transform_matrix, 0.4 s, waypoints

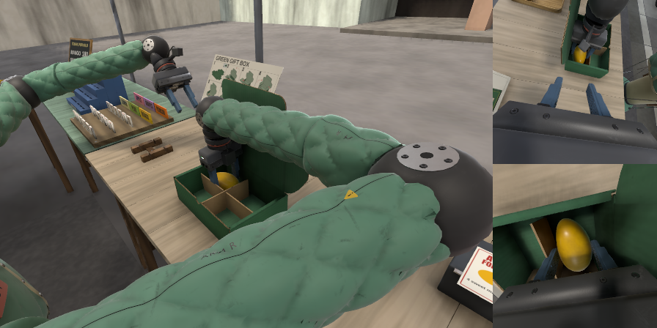R 660 65 49, 7 0 -100, 100 0 7, 61. L 681 270 217, -1 -71 -71, -100 1 0, 46. Base. Camera 298 -484 513, 53 66 -53, 76 -65 -5
right matrix: 0.004 0.998 0.068 0.660 1.000 -0.004 -0.001 0.065 -0.001 0.068 -0.998 0.049; gripper: 0.061
left matrix: -0.003 -1.000 -0.007 0.681 -0.705 0.007 -0.709 0.270 0.709 0.002 -0.705 0.217; gripper: 0.046
base: 0.000 0.000 0.000

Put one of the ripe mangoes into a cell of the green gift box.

right matrix: 0.004 0.998 0.068 0.659 1.000 -0.004 -0.001 0.065 -0.001 0.068 -0.998 0.050; gripper: 0.076
left matrix: -0.003 -1.000 -0.007 0.681 -0.706 0.007 -0.708 0.270 0.708 0.003 -0.706 0.217
